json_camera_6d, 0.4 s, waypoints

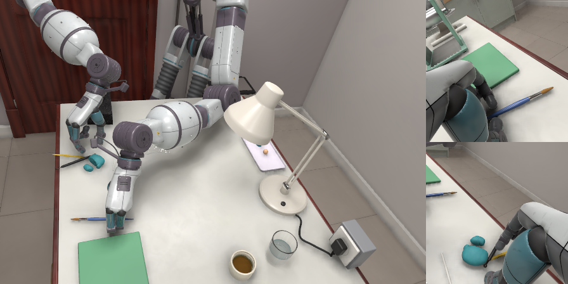R -405 7 1049, 1 85 53, -65 41 -64, 26, tips 22 25 153, 22 90 154, 8 54 93. L -288 224 911, -31 74 60, -17 -66 73, 8, tips 24 -38 133, 26 -78 135, 8 -54 93. Camera 808, 17 -74 -65
{"right": {"position": [-0.405, 0.007, 1.049], "rotation": [0.756, 0.342, -0.558, -0.654, 0.411, -0.635], "gripper": 0.026, "thumb": [0.022, 0.025, 0.153], "index": [0.022, 0.090, 0.154], "middle": [0.008, 0.054, 0.093]}, "left": {"position": [-0.288, 0.224, 0.911], "rotation": [-0.937, -0.123, -0.327, -0.168, -0.662, 0.730], "gripper": 0.008, "thumb": [0.024, -0.038, 0.133], "index": [0.026, -0.078, 0.135], "middle": [0.008, -0.054, 0.093]}}

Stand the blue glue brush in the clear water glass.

{"right": {"position": [-0.405, 0.007, 1.049], "rotation": [0.756, 0.342, -0.558, -0.654, 0.410, -0.636], "gripper": 0.026, "thumb": [0.022, 0.026, 0.153], "index": [0.022, 0.090, 0.154], "middle": [0.008, 0.054, 0.093]}, "left": {"position": [-0.288, 0.225, 0.911], "rotation": [-0.937, -0.124, -0.327, -0.168, -0.662, 0.731], "gripper": 0.001, "thumb": [0.024, -0.043, 0.133], "index": [0.026, -0.073, 0.135], "middle": [0.008, -0.055, 0.093]}}
